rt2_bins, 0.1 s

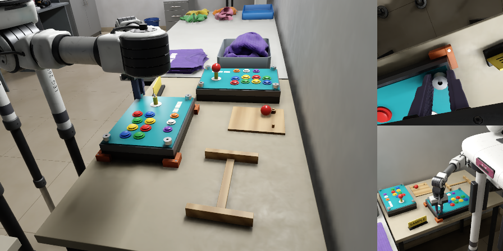R 387 276 70, 1 0 -100, -2 100 0, 21. Base. Camera 881 -501 480, -32 79 -52, 94 34 -7

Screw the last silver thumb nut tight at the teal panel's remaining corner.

0 128 128 128 128 128 87 254 128 128 128
